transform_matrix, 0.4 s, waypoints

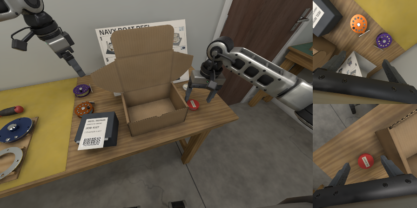R 457 -218 74, -3 8 -100, 12 99 7, 84. L 567 261 185, 7 -11 -99, 78 62 -1, 100. Base. Head -6 49. Camera 117 -8 458, 65 -7 -76, -10 -99 0
right matrix: -0.993 0.116 -0.034 0.457 0.113 0.990 0.079 -0.218 0.043 0.075 -0.996 0.074; gripper: 0.084
left matrix: -0.617 0.784 0.071 0.567 0.776 0.621 -0.111 0.261 -0.130 -0.013 -0.991 0.185; gripper: 0.100
base: 0.000 0.000 0.000
head: -0.100 0.862

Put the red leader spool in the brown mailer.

right matrix: -0.999 0.040 -0.002 0.478 0.040 0.999 -0.005 -0.216 0.002 -0.005 -1.000 0.052
left matrix: -0.532 0.843 0.081 0.613 0.834 0.538 -0.124 0.333 -0.148 0.001 -0.989 0.080
head: -0.102 0.861
